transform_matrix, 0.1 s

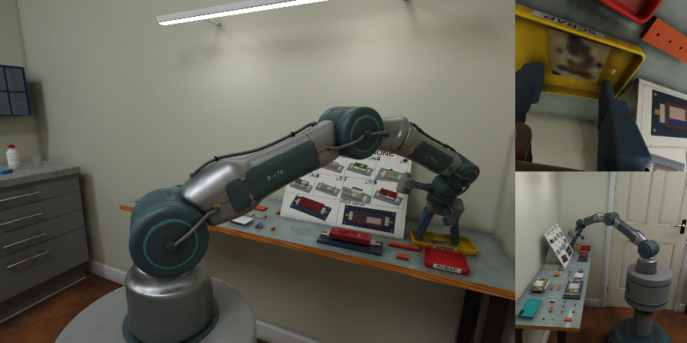R 665 -450 22, 36 19 -91, -12 98 16, 78. Base. Camera -327 -347 405, 88 42 -22, 43 -90 1
matrix: -0.925 -0.125 0.358 0.665 -0.058 0.980 0.191 -0.450 -0.375 0.156 -0.914 0.022; gripper: 0.078
base: 0.000 0.000 0.000

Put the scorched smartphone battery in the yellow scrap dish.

matrix: -0.925 -0.127 0.359 0.665 -0.058 0.979 0.197 -0.449 -0.377 0.161 -0.912 0.028; gripper: 0.084
